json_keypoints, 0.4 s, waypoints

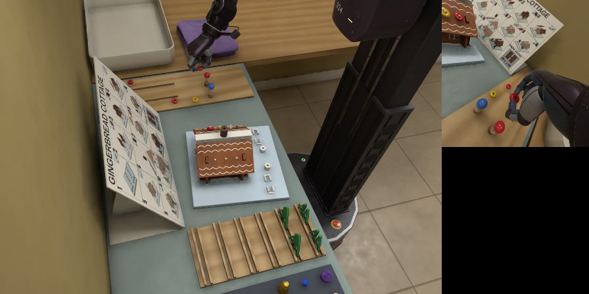R 477 -167 953, 2 13 -99, 95 32 6, 8, tips 15 25 90, 15 52 92, 6 38 54, -9 34 49, -18 34 44. Base. Camera 702 751 1750, -20 -58 -79, -96 27 5
{"arm": {"points": [475.3, -182.4, 1071.9, 464.4, -171.2, 952.1, 490.5, -162.4, 953.7], "thumb": [14.8, 24.7, 90.3], "index": [15.3, 51.9, 91.7], "middle": [5.6, 37.9, 54.3], "ring": [-8.5, 34.0, 48.7], "little": [-18.0, 34.1, 44.4]}, "base": [0.0, 0.0, 0.000]}

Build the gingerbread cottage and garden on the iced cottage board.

{"arm": {"points": [453.7, -65.3, 1085.5, 453.0, -10.8, 978.1, 469.9, -2.1, 984.3], "thumb": [15.2, 27.6, 88.5], "index": [15.8, 48.4, 89.4], "middle": [5.6, 37.9, 54.2], "ring": [-8.8, 34.3, 48.6], "little": [-17.6, 34.0, 44.3]}}
